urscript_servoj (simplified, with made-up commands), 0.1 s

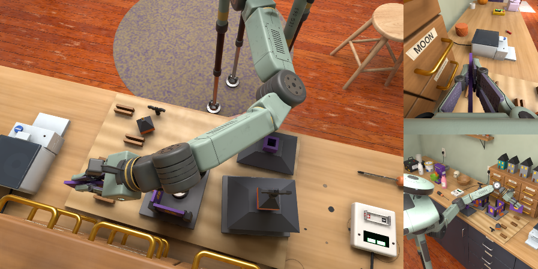R joints -44 84 62 70 71 66 39, 934 -46 156, 42 -74 -52, -87 -50 0, 5. Torso joints 613. Base. Camera 920 241 713, -35 -21 -91, -51 86 -1
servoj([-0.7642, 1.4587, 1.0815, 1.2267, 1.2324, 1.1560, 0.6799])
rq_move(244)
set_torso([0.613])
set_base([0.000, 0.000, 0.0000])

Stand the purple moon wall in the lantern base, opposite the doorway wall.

servoj([-0.8723, 1.4856, 1.1175, 1.3967, 1.3247, 1.0488, 0.4475])
rq_move(255)
set_base([0.000, 0.000, 0.0001])
